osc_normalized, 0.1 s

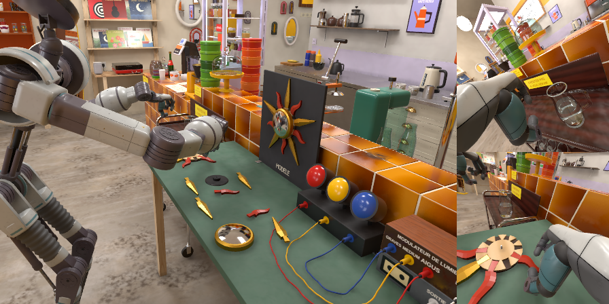R 685 289 49, -29 19 -94, 48 87 3, 18, tips 24 31 133, 25 85 135, 9 54 93. L 475 715 147, 23 28 -93, -52 -78 -36, 18, tips 24 -31 133, 25 -85 135, 9 -54 93. Base. Camera 572 -1304 707, 12 92 -38, 99 -12 2

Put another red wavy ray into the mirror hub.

[0.023, -0.143, 0.026, -0.020, -0.065, 0.037, 0.69, 0.000, 0.000, 0.000, 0.000, 0.000, 0.000, 0.000, 0.000, 0.000, 0.000, 0.000, 0.000, 0.000, 0.000, 0.000, 0.70, 0.000, 0.000, 0.000, 0.000, 0.000, 0.000, 0.000, 0.000, 0.000, 0.000, 0.000, 0.000]
